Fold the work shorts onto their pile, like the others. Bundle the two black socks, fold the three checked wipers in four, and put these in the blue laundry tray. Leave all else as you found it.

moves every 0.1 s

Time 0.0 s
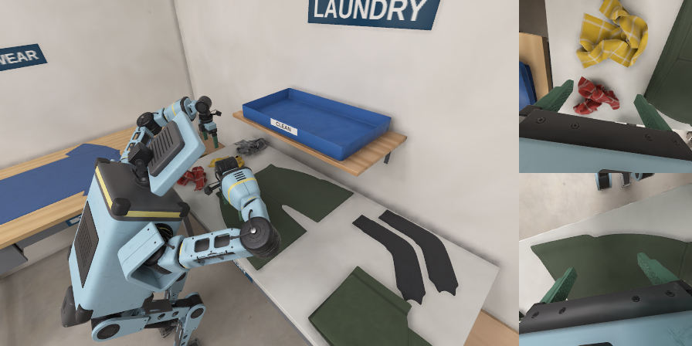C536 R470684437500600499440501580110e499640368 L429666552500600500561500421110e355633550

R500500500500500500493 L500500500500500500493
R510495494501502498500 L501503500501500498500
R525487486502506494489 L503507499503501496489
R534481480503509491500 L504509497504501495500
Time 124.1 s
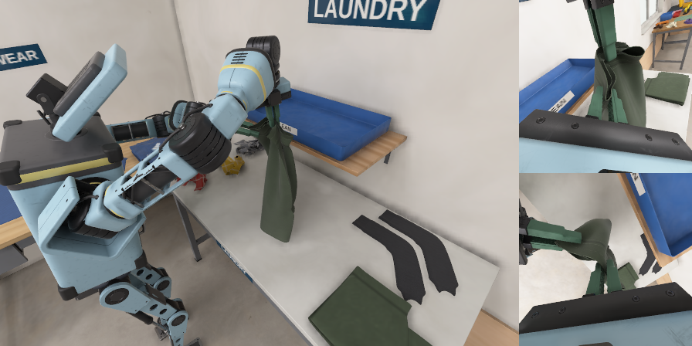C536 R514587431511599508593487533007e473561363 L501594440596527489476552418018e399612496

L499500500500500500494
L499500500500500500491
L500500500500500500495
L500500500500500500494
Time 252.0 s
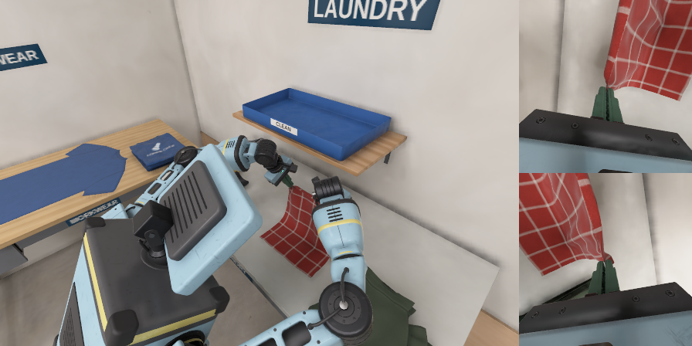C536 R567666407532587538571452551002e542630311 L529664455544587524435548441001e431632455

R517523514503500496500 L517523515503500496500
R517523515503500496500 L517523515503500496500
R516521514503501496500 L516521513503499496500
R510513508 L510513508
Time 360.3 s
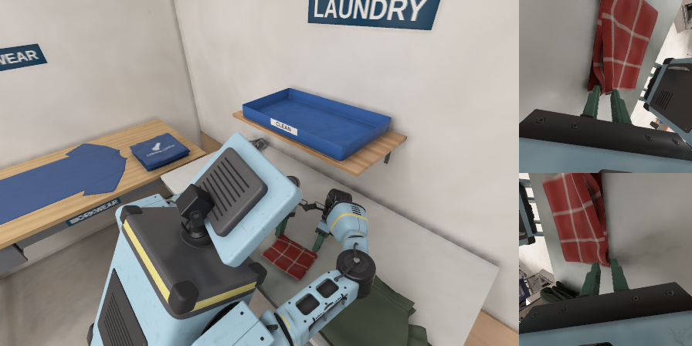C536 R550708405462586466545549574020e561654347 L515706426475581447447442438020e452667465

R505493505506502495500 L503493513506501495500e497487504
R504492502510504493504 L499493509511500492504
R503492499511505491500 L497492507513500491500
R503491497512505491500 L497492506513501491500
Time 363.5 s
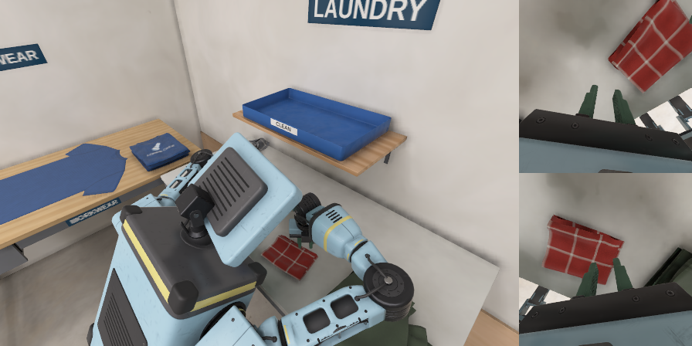C536 R538693398505600508599496487028e569636325 L504689430508600504485505401028e439646473

R491499500500517500500 L495497499501491501500
R491499500500516500500 L496497499501491501500
R495499500499509500500 L498498499
R499499500499503500500 L499499500500498500500e499496500
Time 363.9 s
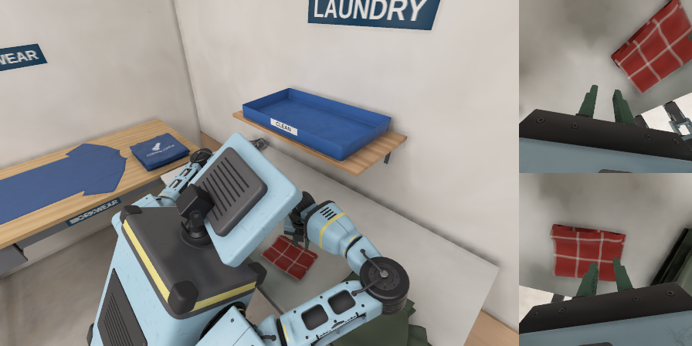C536 R535693398507600506595495469028e568634327 L503688430507600506495506400028e439644473

Re500498499
hold
hold
hold
B500501500
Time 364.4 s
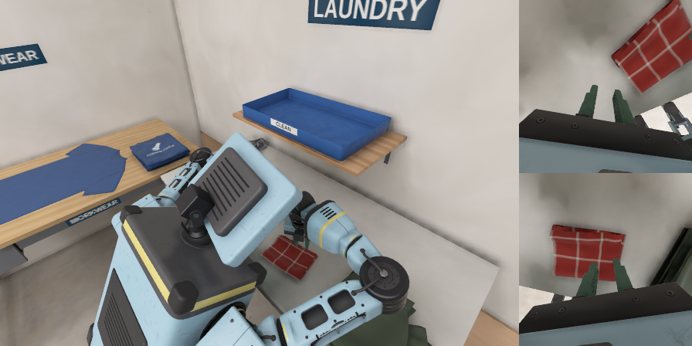C536 R535693398507600506595496469028e567634327 L503688430507600506495506400028e438644473

B501503501
B502506502
B502509503
B503511504
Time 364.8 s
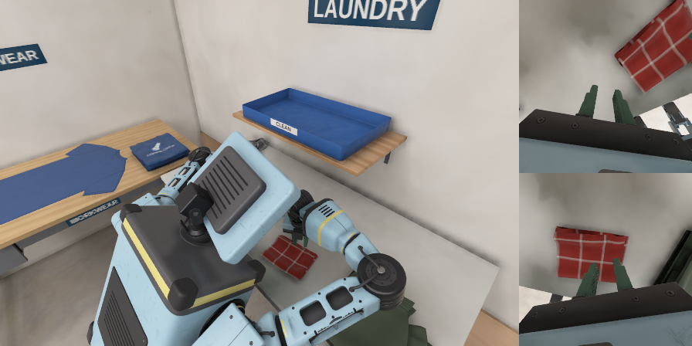C536 R533693401506600506595496469028e566634330 L501688433507600506496506400028e436644475

B504513505
B504516505
B504518506
B505520507
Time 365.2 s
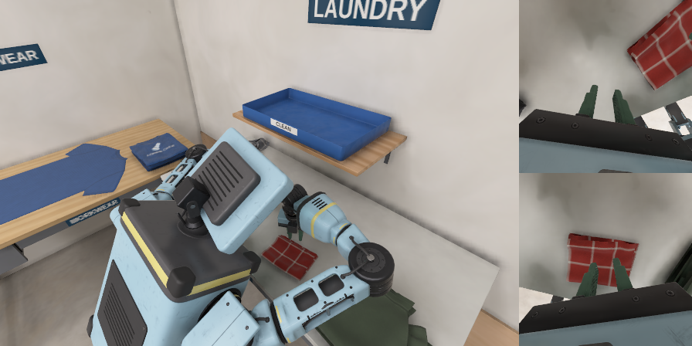C536 R529693409506600506596496471028e563634339 L497688440507600506497506400028e431644481

B506522507
B507524508
B507526509
B507528509
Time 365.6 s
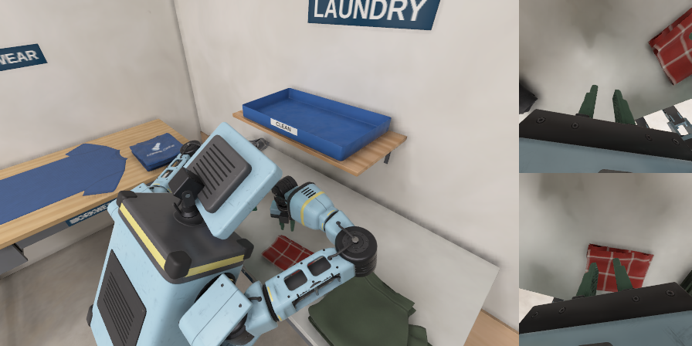C536 R523693421506600506596496473028e558634351 L489688451506600506500506400028e423644491

B508530510
B508531511
B508532511
B509534511
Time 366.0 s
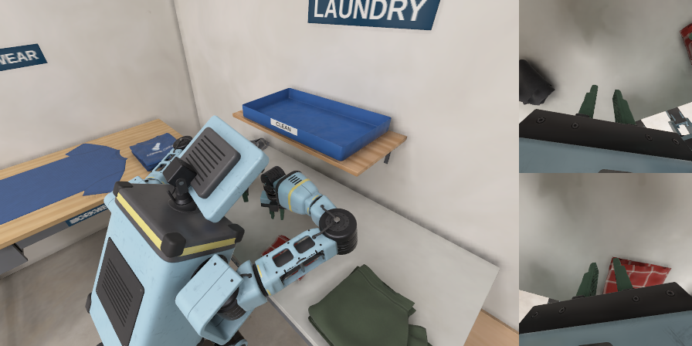C536 R513693436506600506597496476028e551634368 L479688465506600506503506400028e411644503

B510535512
B510536512
B509537512
B509538513
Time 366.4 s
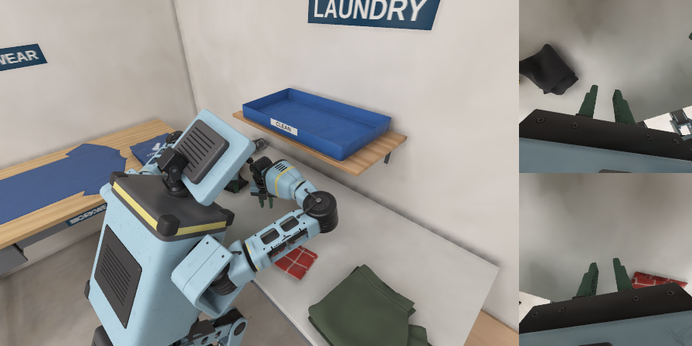C536 R502693453506600506598496480028e542634387 L467688481506600506507506400028e398644516

B510539514
B511540513
B511540513
B510540513
